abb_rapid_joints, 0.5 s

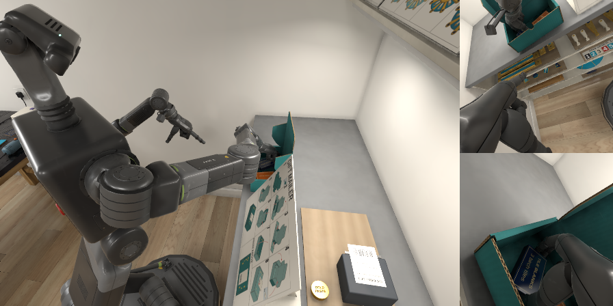R joints 70 5 -95 48 39 -66 76, 630 -87 843, -5 -13 -99, 95 -32 0, 73, tips 15 3 124, 24 90 125, 6 91 125, -10 43 56, -22 42 51. L joints 24 37 -21 121 50 -100 1, 380 209 952, -19 15 -97, -75 62 24, 94, tips 15 17 121, 27 -144 96, 5 -40 64, -10 -38 58, -21 -38 55. Torso joints 370. Base. Camera -47 -593 1606, 51 57 -64, 72 -69 -4
T_ROB_R: MoveAbsJ [70.1,5.1,-94.8,47.9,39.1,-66.4,76.4], vmax, fine, tool0;
T_ROB_R: g_MoveTo 73.0;
T_ROB_R: Set_thumb [15.3,2.7,124.5];
T_ROB_R: Set_index [23.6,90.5,125.3];
T_ROB_R: Set_middle [6.1,90.8,125.2];
T_ROB_R: Set_ring [-10.0,43.2,55.7];
T_ROB_R: Set_little [-22.0,42.1,50.8];
T_ROB_L: MoveAbsJ [24.5,36.7,-20.7,120.7,50.5,-99.6,1.1], vmax, fine, tool0;
T_ROB_L: g_MoveTo 93.9;
T_ROB_L: Set_thumb [15.0,16.8,121.3];
T_ROB_L: Set_index [26.9,-144.4,96.1];
T_ROB_L: Set_middle [5.5,-39.8,64.0];
T_ROB_L: Set_ring [-9.9,-37.7,58.4];
T_ROB_L: Set_little [-21.1,-37.5,54.7];
Set_torso [370.2];
Set_base [0.0,0.0,0.0];

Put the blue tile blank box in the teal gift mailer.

T_ROB_R: MoveAbsJ [69.8,4.9,-94.8,47.4,38.8,-66.0,76.5], vmax, fine, tool0;
T_ROB_R: g_MoveTo 58.1;
T_ROB_R: Set_thumb [15.3,16.2,124.6];
T_ROB_R: Set_index [22.9,82.7,125.7];
T_ROB_R: Set_middle [6.0,85.8,124.5];
T_ROB_R: Set_ring [-10.1,43.5,55.6];
T_ROB_R: Set_little [-21.5,41.7,51.2];
T_ROB_L: g_MoveTo 94.0;
T_ROB_L: Set_thumb [15.0,16.8,121.5];
T_ROB_L: Set_index [27.1,-145.8,93.9];
T_ROB_L: Set_middle [5.5,-39.3,64.6];
T_ROB_L: Set_ring [-10.0,-37.1,59.1];
T_ROB_L: Set_little [-20.3,-37.1,55.1];
